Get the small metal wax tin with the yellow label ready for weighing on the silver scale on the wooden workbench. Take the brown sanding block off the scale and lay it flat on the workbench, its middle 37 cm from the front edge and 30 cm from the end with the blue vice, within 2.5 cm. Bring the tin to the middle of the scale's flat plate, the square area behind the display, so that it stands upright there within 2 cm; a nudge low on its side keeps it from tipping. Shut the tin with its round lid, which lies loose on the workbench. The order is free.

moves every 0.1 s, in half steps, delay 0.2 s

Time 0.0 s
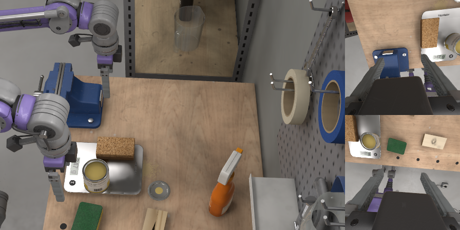C554 R451776403500600500499500400080e357747412 L469800495500600500498500400080e367752501

hold
L498506494500500496500
L497514482499500492500
L492526464501500484500
L488538449500500476500
L486548437500500470500
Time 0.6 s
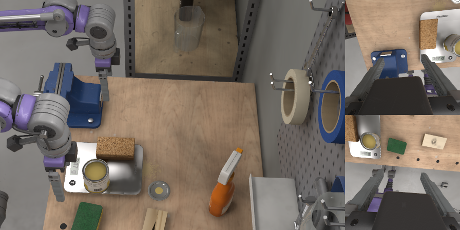C554 R452776403500600500499500400080e357747412 L468803491506600500499500400080e362749500

L485552431500500466500
L485556431500500466500
L489562431498500466500
L500568444498500472500
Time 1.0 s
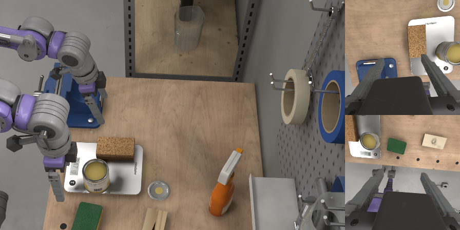C554 R451776403500600500499500400080e357747412 L465815477530596500499501400080e346742500

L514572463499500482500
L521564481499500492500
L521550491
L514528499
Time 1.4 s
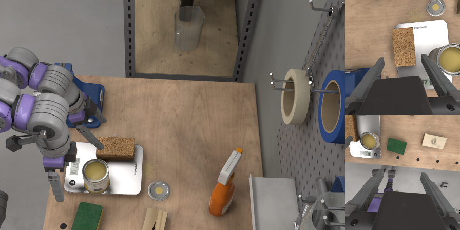C554 R452776403500600500499500400080e357747412 L468830468544590500499500400080e345742499

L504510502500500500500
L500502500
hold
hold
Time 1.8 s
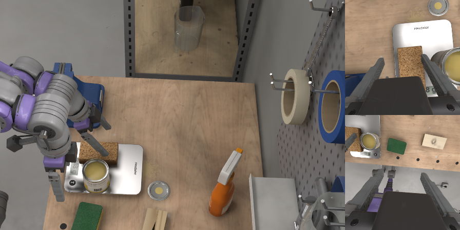C554 R451776403500600500499500400080e357747412 L469833468544590500499500400080e348743498

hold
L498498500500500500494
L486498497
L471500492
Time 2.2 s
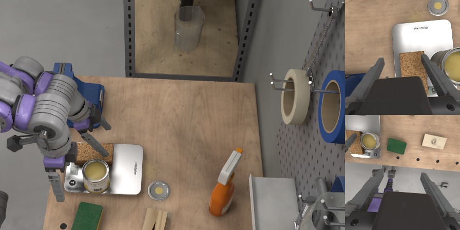C554 R451776403500600500499500400080e357747412 L469833468544590500499500400080e348743498

L453500485
L439500482
L439510480
L453524483
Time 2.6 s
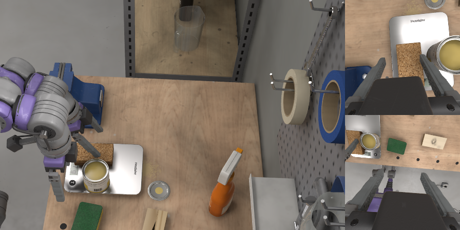C554 R451776403500600500499500400080e357747412 L460833465544590500499500400074e341741500

L483536489
L508540497
L518538499
L514528499
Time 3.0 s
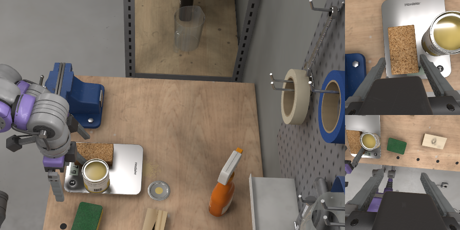C554 R451776403500600500499500400080e357747412 L455839463544590500499500400074e341741500

L508516499
hold
hold
L500500502500500500460
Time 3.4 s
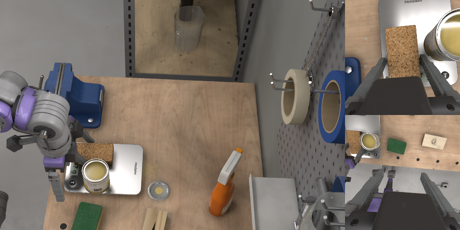C554 R451776403500600500499500400080e357747412 L457843463544590500499500400074e344742498

L500500502500500500460
L500500500500500500460
hold
hold
L500500500500500500460
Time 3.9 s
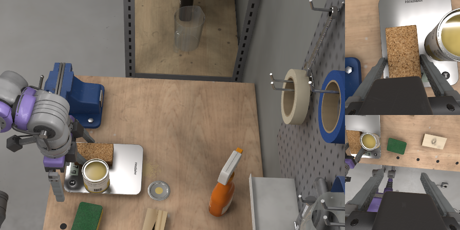C554 R451776403500600500499500400080e357747412 L457843463544590499499500400074e344742498

L500500500500500500490
L500500500500500500490
L500500500500500500490
hold
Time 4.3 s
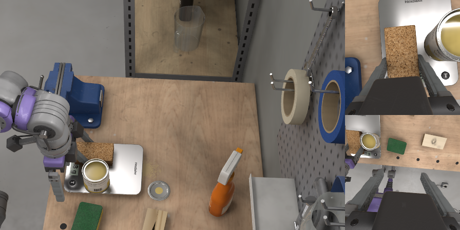C554 R451776403500600500499500400080e357747412 L457843463544590499499500400061e344742498

hold
hold
hold
L498484506
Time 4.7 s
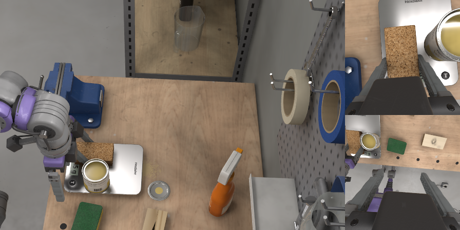C554 R451776403500600500499500400080e357747412 L457843463544590500499500400061e344742498

L505468512
L531464514
L561468514
L585482512
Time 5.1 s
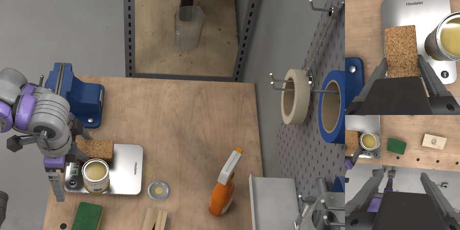C554 R451776403500600500499500400080e357747412 L459838465544590499499500400061e344742499

L599494509
L605500509
L605500507
L603500505
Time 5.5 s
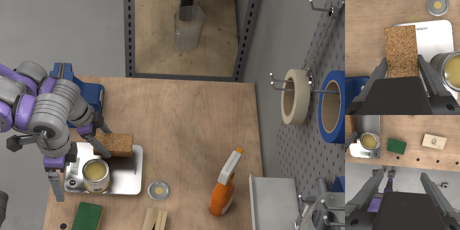C554 R451776403500600500499500400080e357747412 L477836467543590500499500400061e358747495

L602502503
L604504501
L602506501
L588514500
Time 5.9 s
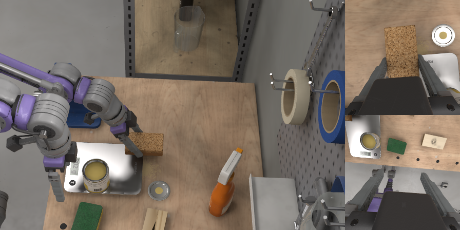C554 R451776403500600500499500400080e357747412 L502836468543590500499500400061e375759492

L572524499
L548536499
L526544500
L510540499
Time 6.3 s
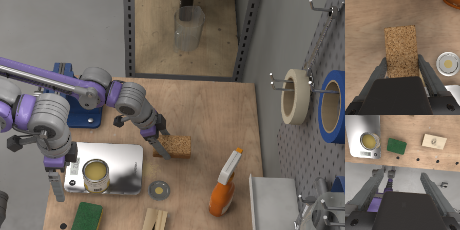C554 R451776403500600500499500400080e357747412 L516840468543590500499500400061e389773490

L502530500500500500519
L500516500
hold
hold
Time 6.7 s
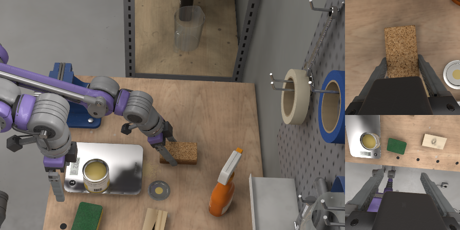C554 R451776403500600500499500400080e357747412 L519848468544590499499500400061e390776490

hold
hold
R500508504500494498460 L492484499
R501520510502488496500 L482466501
